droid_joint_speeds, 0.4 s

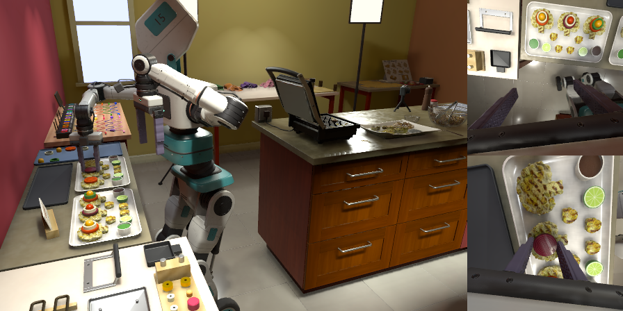R joints 91 46 -97 112 -92 84 8, 418 -185 39, 0 0 -100, -86 52 0, 53. L joints 126 72 -90 115 -63 116 -131, 330 340 277, 0 0 -100, 0 -100 0, 128. Torso joints 365. Base. Camera 749 1414 648, -54 -77 -34, -82 57 0

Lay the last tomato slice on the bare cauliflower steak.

[0.03, 0.02, 0.02, 0.01, 0.03, 0.03, -0.02, 0.47, 0.00, 0.00, 0.00, 0.00, 0.00, 0.00, 0.00, 0.00, 0.000, 0.000, 0.000, 0.000]
